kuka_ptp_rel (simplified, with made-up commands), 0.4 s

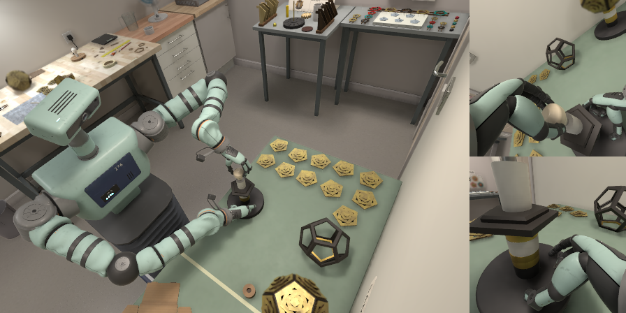R joints 80 8 -82 70 -128 24 -110, 449 256 27, -35 62 -70, 86 50 1, 46, tips 15 0 102, 13 81 103, 5 37 62. L joints 74 92 -52 136 99 -100 116, 437 282 204, 0 -4 -100, -95 -32 2, 32, tips 14 -15 104, 18 -59 105, 3 -59 105. Torso joints 219. Base. Camera 869 -132 927, -50 47 -73, 79 59 -16

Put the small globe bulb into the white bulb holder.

R: PTP_REL {A1 0.03, A2 -0.02, A3 -0.05, A4 -0.13, A5 0.28, A6 -0.09, A7 -0.17}
R: GRIP(47.6)
R: SET_index({index_x -0.2, index_y -1.0, index_z 0.4})
L: PTP_REL {A1 -10.94, A2 7.78, A3 6.49, A4 -7.50, A5 8.60, A6 33.95, A7 -65.44}
L: GRIP(16.7)
